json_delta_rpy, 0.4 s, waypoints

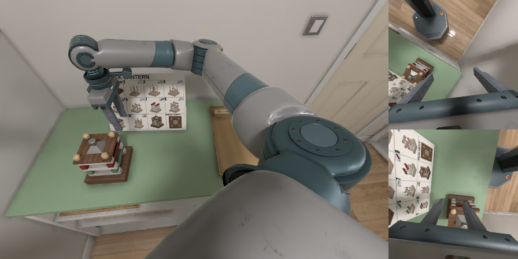R 604 -160 1028, 0 0 -100, -72 69 0, 60. L 562 291 1240, 0 0 -100, 0 100 0, 128. Base. Head -46 50. Camera 110 -54 1485, 44 -46 -77, -72 -70 0

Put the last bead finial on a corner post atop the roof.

{"right": {"position": {"x": -51.6, "y": -75.0, "z": 26.8}, "rotation": {"roll": -0.5, "pitch": 0.2, "yaw": 0.0}}, "left": {"position": {"x": 0.3, "y": -0.2, "z": 0.0}, "rotation": {"roll": 0.1, "pitch": -0.1, "yaw": 0.0}}, "base": {"forward": 0.2, "left": 0.0, "turn_left": 0.1}, "head": {"pan": 0.1, "tilt": 0.0}}
